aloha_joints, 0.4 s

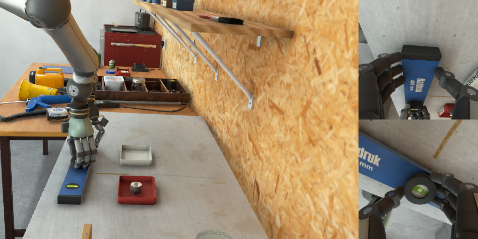R joints 77 50 -119 103 -53 -16 -144, 425 -291 785, 0 0 -100, 22 -97 0, 49, tips 0 -31 144, 23 28 146, 0 36 147, -23 28 146. L joints 67 -5 -107 57 -53 1 -49, 485 -134 773, -9 -28 -96, 94 -35 2, 52, tips 0 37 145, 23 -34 146, 0 -33 146, -23 -29 145. Torso joints 819. Base. Camera 147 -1470 1320, 45 84 -30, 89 -45 8
[1.174, -0.087, -1.865, 0.990, -0.932, 0.015, -0.858, 0.41, 0.000, 0.037, 0.145, 0.023, -0.034, 0.146, 0.000, -0.033, 0.146, -0.023, -0.029, 0.145, 1.345, 0.877, -2.076, 1.790, -0.924, -0.281, -2.511, 0.39, 0.000, -0.031, 0.144, 0.023, 0.028, 0.146, 0.000, 0.036, 0.147, -0.023, 0.028, 0.146, 0.819, 0.000, 0.000, 0.000]

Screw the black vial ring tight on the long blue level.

[1.170, -0.100, -1.870, 0.963, -0.938, 0.029, -0.862, 0.30, 0.000, 0.020, 0.142, 0.023, -0.023, 0.144, 0.000, -0.023, 0.145, -0.023, -0.020, 0.143, 1.279, 0.900, -1.974, 1.778, -0.972, -0.298, -1.832, 0.27, 0.000, -0.020, 0.142, 0.023, 0.024, 0.145, 0.000, 0.024, 0.145, -0.023, 0.024, 0.146, 0.819, 0.000, 0.000, 0.000]
